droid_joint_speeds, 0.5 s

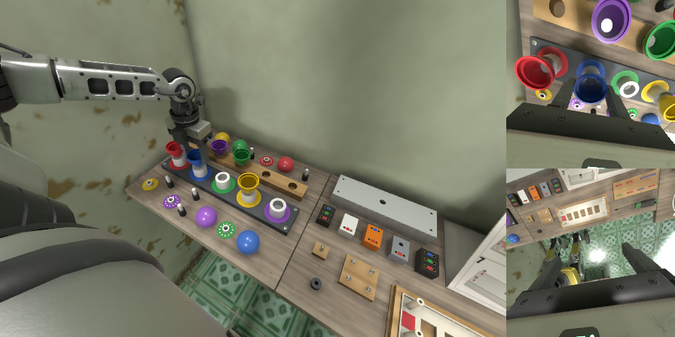R joints 13 124 20 121 -43 98 -143, 265 -305 1211, 0 0 -100, 0 -100 0, 110. L joints 107 78 -123 102 -90 73 -153, 388 424 912, 0 0 -100, 8 -100 0, 55. Torso joints 440. Base. Head 33 46. Camera 107 44 1314, 58 38 -72, 55 -84 0

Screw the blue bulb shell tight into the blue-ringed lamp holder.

[0.00, 0.00, 0.00, 0.00, 0.00, 0.00, 0.00, 0.00, -0.08, 0.01, 0.10, 0.00, -0.01, 0.02, 1.52, 0.37, 0.000, 0.000, 0.000, 0.000, 0.00, 0.00]
